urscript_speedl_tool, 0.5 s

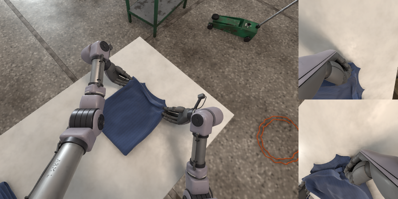R 78 654 206, -93 18 32, 18 98 -1, 0, tips 15 49 120, 21 57 126, 5 57 126, -11 49 122, -29 51 110. L -98 653 376, 91 26 -33, 23 -96 -13, 0, tips 15 -52 119, 22 -60 126, 5 -57 126, -11 -50 122, -29 -52 110. Base. Camera 717, 0 93 36, 100 0 0

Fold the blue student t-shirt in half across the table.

speedl(in_tool([-0.001, 0.006, -0.019, -0.06, 0.18, 0.16]), a=5) # right
rq_move(255) # right
set_thumb([0.000, 0.000, 0.000]) # right
set_index([0.000, 0.000, 0.000]) # right
set_middle([0.000, 0.000, 0.000]) # right
set_ring([0.000, 0.000, 0.000]) # right
set_little([0.000, 0.000, 0.000]) # right
speedl(in_tool([0.009, -0.008, 0.001, 0.04, 0.07, -0.13]), a=5) # left
rq_move(255) # left
set_thumb([0.000, 0.000, 0.000]) # left
set_index([0.000, 0.000, 0.000]) # left
set_middle([0.000, 0.000, 0.000]) # left
set_ring([0.000, 0.000, 0.000]) # left
set_little([0.000, 0.000, 0.000]) # left
set_base([0.000, 0.000, 0.000])
